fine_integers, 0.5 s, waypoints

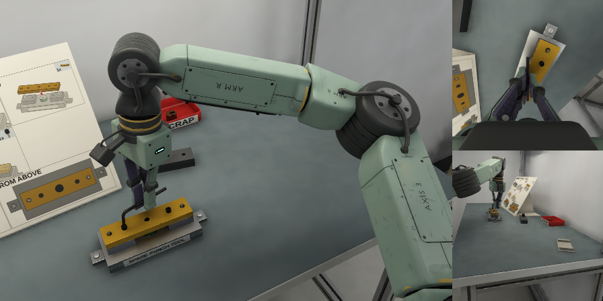R 717 128 82, -3 11 -99, -98 -22 1, 4. Base. Camera 235 284 587, 64 -43 -64, -57 -82 -2
71703,12819,8178,-23972,19188,1478,371,0,0,0

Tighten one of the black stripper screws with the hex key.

70688,12983,8415,-22101,21794,725,0,1,-2,0
